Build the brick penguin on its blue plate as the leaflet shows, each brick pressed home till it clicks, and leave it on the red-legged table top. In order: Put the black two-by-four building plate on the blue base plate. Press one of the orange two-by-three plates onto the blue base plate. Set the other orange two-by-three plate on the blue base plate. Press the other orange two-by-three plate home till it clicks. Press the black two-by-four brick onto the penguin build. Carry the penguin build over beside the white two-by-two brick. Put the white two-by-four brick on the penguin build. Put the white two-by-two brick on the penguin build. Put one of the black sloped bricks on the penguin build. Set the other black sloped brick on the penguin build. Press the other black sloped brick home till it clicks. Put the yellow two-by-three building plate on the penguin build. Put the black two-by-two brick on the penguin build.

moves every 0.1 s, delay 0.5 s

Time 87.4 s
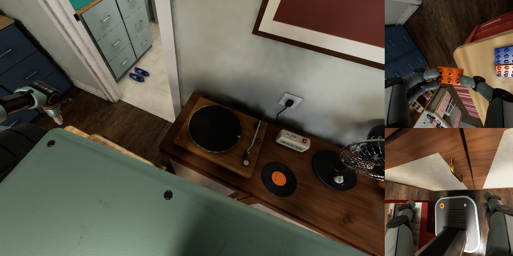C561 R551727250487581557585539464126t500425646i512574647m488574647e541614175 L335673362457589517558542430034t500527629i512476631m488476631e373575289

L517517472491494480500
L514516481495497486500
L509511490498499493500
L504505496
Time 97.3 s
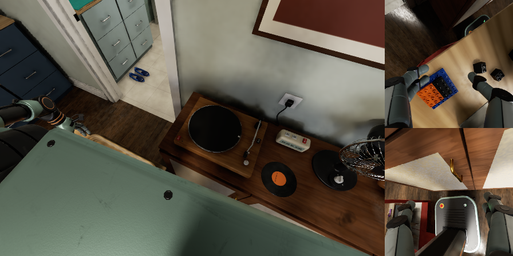C561 R551727250487581557585539464126t500425646i512574647m488574647e541614175 L373682334529594482529473408075t500546645i512454647m488454647e373576285

L537500453509524477500
L537497452509521478500
L537495455508518479500
L532493463506512484500
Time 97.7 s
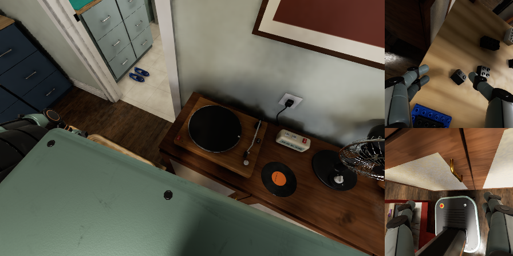C561 R551727249487581557585539464126t500425646i512574647m488574647e541614175 L387685317548583470478479405076t500547646i512454647m488454647e373580279

L526492472504507489500
L516494483501504494500
L508496492
L504498498499500499500
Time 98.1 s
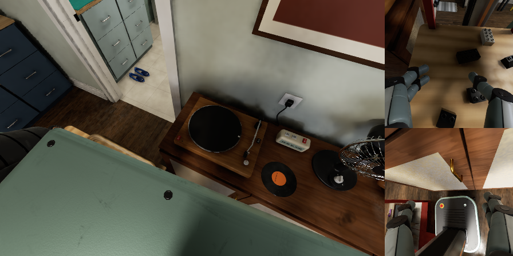C561 R551727250487581557585539464126t500425646i512574647m488574647e541614175 L403685297561569462445503417076t500547646i512454647m488454647e372581271

hold
hold
hold
L502501500
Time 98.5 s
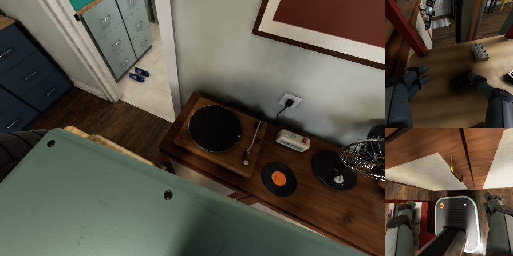C561 R551727250487581557585539464126t500425646i512574647m488574647e541614176 L412682286567561458438515423076t500547646i512454647m488454647e371579268

L503504501
L505509506
L507512509
L506513508
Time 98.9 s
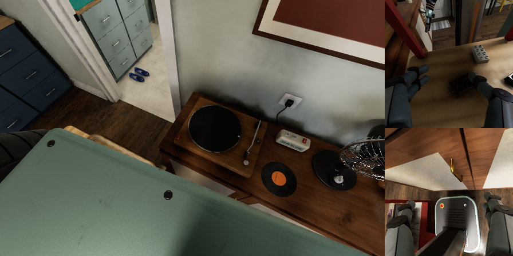C561 R551727250487581557585539464126t500425646i512574647m488574647e541614175 L412682286567561458438515423076t500547646i512454647m488454647e371579268

L503511504
L502508501
L501504500
hold
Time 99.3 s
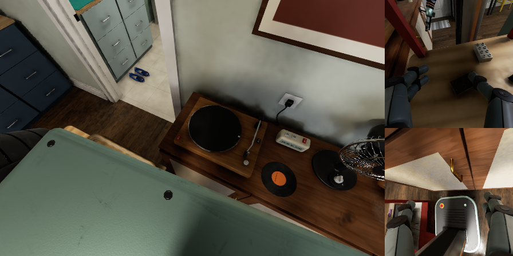C561 R551727250487581557585539464126t500425646i512574647m488574647e541614176 L414685288568561458438515423076t500547646i512454647m488454647e374586266

hold
L502501503
L502501506502499501500
L502501515503499502500
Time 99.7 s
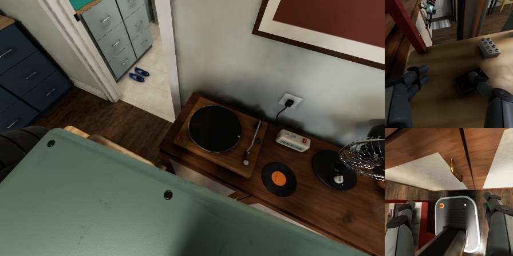C561 R551728250487581557585539464126t500425646i512574647m488574647e541614176 L414689289567560457438514423076t500547646i512454647m488454647e377591265

L502501522504498504500t500499500
L501501529504498505500
L500501531504497505500t500498500
L498501532505497505500
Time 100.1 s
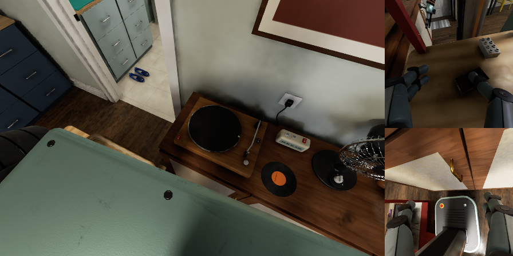C561 R551728250487581557585539464126t500425646i512574647m488574647e541614176 L415689290567561458438514422077t500548646i512454647m488454647e377591265

L496501531505497506500
L494501530505497506500t500498500
L493501529505497506500
L490501529505497506500t500498500
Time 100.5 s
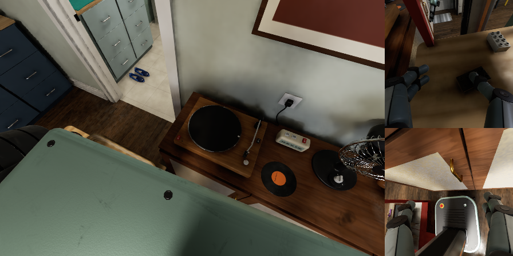C561 R551728250487581557585539464126t500425646i512574647m488574647e541614176 L415689300564567462440513421077t500548645i512454647m488454647e377592269

L488501529505497506500t500498500
L486501527505497506500
L484501525504497506500
L481501524504497506500
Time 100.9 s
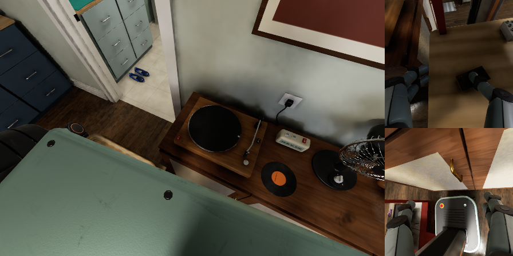C561 R551728250487581557585539464126t500425646i512574647m488574647e541614176 L413689312559574468442511419076t500547645i512454647m488454647e377592274

L479501522504497507500t500499501
L478501520504497507500
L477501519504498506500
L475501518504498506500
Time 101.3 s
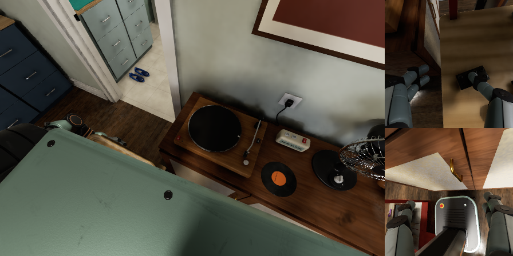C561 R551728250487581557585539464126t500425646i512574647m488574647e541614176 L407689324554580474445510417075t500546645i512454647m488454647e378592278

L474502516504498506500t500501500
L474502514504497506500
L475502512503498505500
L482502508503499504500t500502500
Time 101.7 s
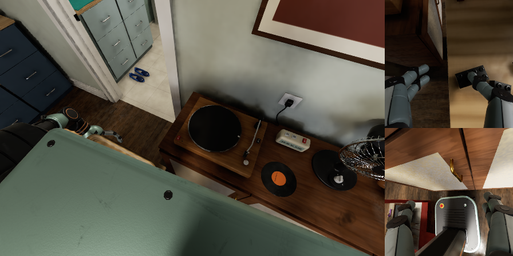C561 R551728250487581557585539464126t500425646i512574647m488574647e540614176 L398689332548585479447508415074t500545646i512454647m488454647e379591282

L490501505
L495501502
hold
hold
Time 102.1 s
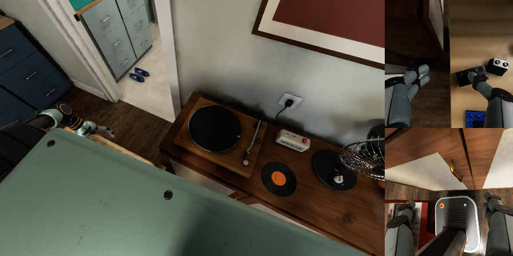C561 R551728250487581557585539464126t500425646i512574647m488574647e540614176 L388689338541590483450507414074t500545646i512454647m488454647e379591285

R500497500 L499499500
R500491500e500491500 L499493500501500500500e500491499
R500483500e500483501 L500484500e500483499
R501479500e500478501 L501478499e500478499
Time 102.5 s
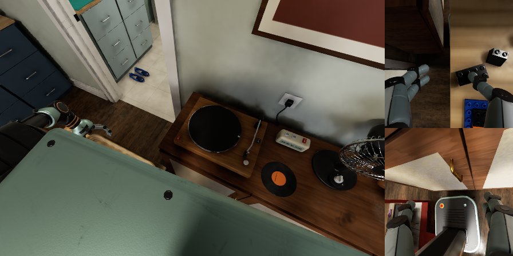C561 R551728250487581557585539464126t500425646i512574647m488574647e540614176 L385689339540590485450507414075t500546645i512454647m488454647e379591285

R502480500e500479501 L502478499e500479500
R501486499e500485501 L501484499e501485500
hold
hold
hold
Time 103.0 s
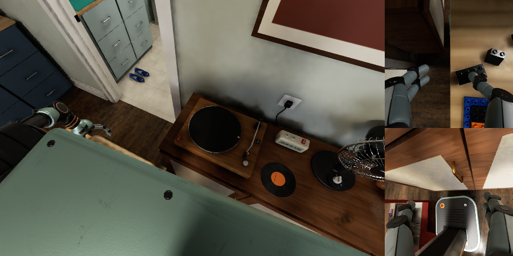C561 R551727249487581557585538464126t500425646i512574647m488574647e541613175 L385690339540591485450508414076t500547646i512454647m488454647e380590285

hold
hold
hold
Lt500506501i500495501m500495501
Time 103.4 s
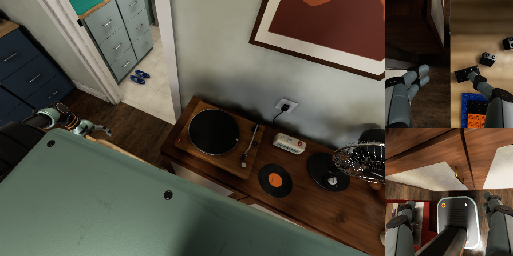C561 R551728250487581557585539464126t500425646i512574647m488574647e541615176 L385690339540591485450508414076t500547646i512454647m488454647e380591285

Lt500513503i500485502m500485502
R501499500 L501499500t500521501i500478501m500478501
Lt500521499i500479499m500479499
Li500486498m500486498
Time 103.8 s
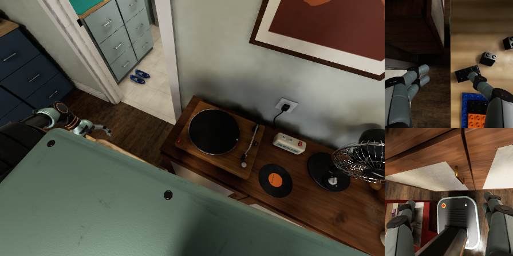C561 R551727249487581557585539464126t500425646i512574647m488574647e541614175 L385690339540591485450508414076t500547646i512454647m488454647e380591285

hold
Lt500503499m500498499
hold
Lt500495500i500506500m500506500
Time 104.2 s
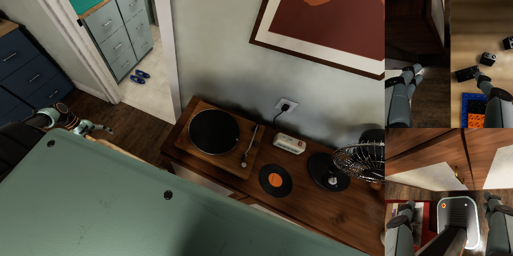C561 R551727250487581557585539464126t500425646i512574647m488574647e541614175 L385690339540591485450508414119t500568647i512432648m488432648e380591285

L501499499500499502500t500488500i500512500m500512500
L500500497500496505500t500489500m500511500
L500500495501493509500t500491499i500510499m500510499
L500501494501490512500t500493499i500510499m500511499
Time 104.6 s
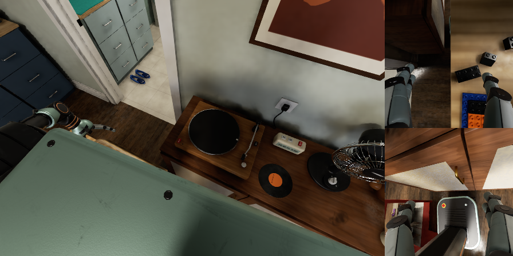C561 R551727250487581557585539464126t500425646i512574647m488574647e541614175 L385690339540591485450508414126t500575646i512426647m488426647e380591285

L499501492502489513500t500494500i500511500m500511500
L499502491502489513500t500494500i500511500m500511500
L499502490502490512500t500493500i500505500m500506500
L498502489503490512500t500492500i500504500m500504500
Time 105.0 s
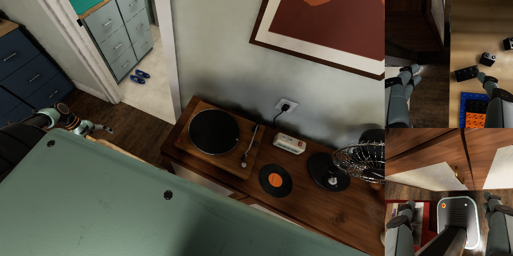C561 R551727249487581557585539464126t500425646i512574647m488574647e541614175 L385690338534593488454505411106t500562646i512439647m488440647e377588283

L497502487504491511500t500501500
L497503486503493510500t500500501i500506500m500505500
L497503487503495508500t500498500i500501500m500501500
L498502489502496506500t500497500i500501500
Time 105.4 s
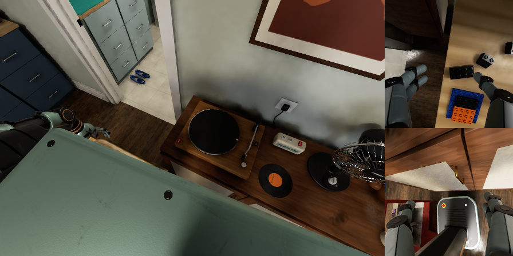C561 R551727250487581557585539464126t500425646i512574647m488574647e541614175 L384691335517598494468500405085t500554646i512452647m488452646e373579281

L498501492501498504500t500493499i500503500m500503500
L499500496t500497500i500499500m500499500
Lt500498500
hold
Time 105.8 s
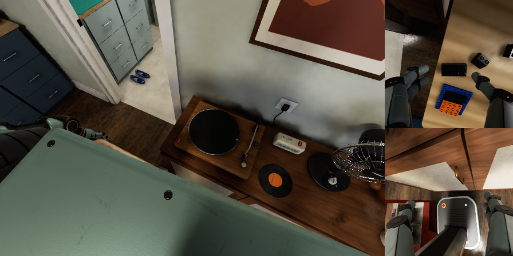C561 R551727250487581557585539464126t500425646i512574647m488574647e541614175 L382693330504600501478501402080t500552646i512455647m488456646e370573281

hold
L501501500
L500505500501500500500
L499512500501499500500
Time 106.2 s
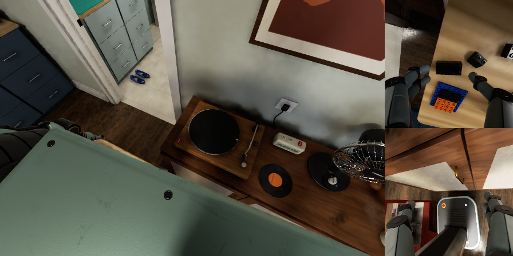C561 R551727250487581557585539464126t500425646i512574647m488574647e541614175 L381694328500600502480502402076t500547646i512455647m488455647e370572280

L498517500
L499517500500499500500
L501514500
L502509500
L501504499
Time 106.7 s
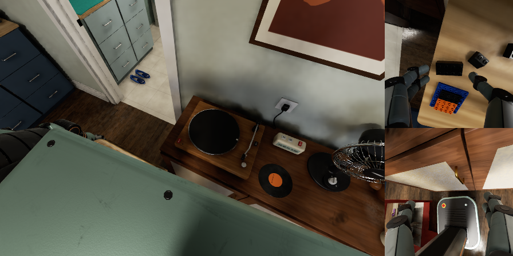C561 R551727250487581557585539464126t500425646i512574647m488574647e541614175 L380696328500600502480502402076t500547646i512454647m488455647e371577277

hold
hold
L501499500
hold
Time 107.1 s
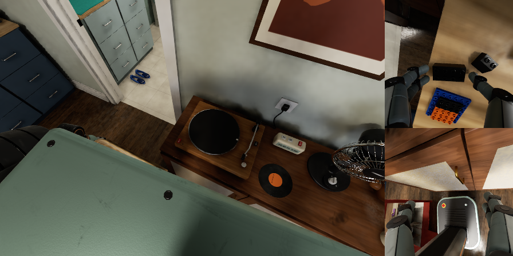C561 R551727250487581557585539464126t500425646i512574647m488574647e541614175 L380703328500600502481502402076t500547646i512454647m488454647e375587272

Lt500496500i500504500m500504500
Lt500489500i500512500m500512500
Lt500489500i500512500m500512500
Lt500493500i500506500m500505500
Lt500494499i500503500m500503500
Lt500484497i500510498m500510498
